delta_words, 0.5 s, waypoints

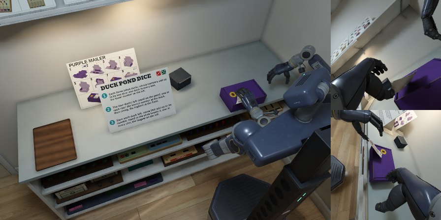R 665 1119 1134, 13 99 -4, -96 14 24, 80, tips 15 -1 124, 21 95 125, 4 95 126, -13 95 122, -27 96 107. L 433 1136 1027, -28 62 74, 21 79 -58, 60, tips 15 -10 124, 21 -84 125, 4 -84 125, -12 -85 122, -28 -86 110. Base. Camera 1290, -1 77 64, 100 1 0

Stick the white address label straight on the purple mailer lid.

R right 4 up 1 cw 1 close 1t500500500i501500500m500500500r500500500l500500500 L left 1 down 1 tipaway 0 open 1t499501500i500500500m500500500r500500500l500500500 B500500500
